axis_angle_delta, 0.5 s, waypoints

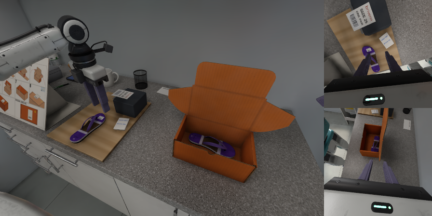R 556 -213 245, 0 56 -83, 100 0 0, 39. L 437 432 123, 5 3 -100, -19 -98 -4, 55. Base. Head 25 38. Camera 148 37 445, 71 33 -62, 42 -91 0

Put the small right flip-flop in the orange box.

right position: 0.0 0.0 0.0; rotation: 0.45 0.14 -0.88 0.2
left position: -0.9 6.7 -1.0; rotation: -0.12 0.14 0.98 16.7
base: 0.0 0.0 0.0
head: -0.5 0.1
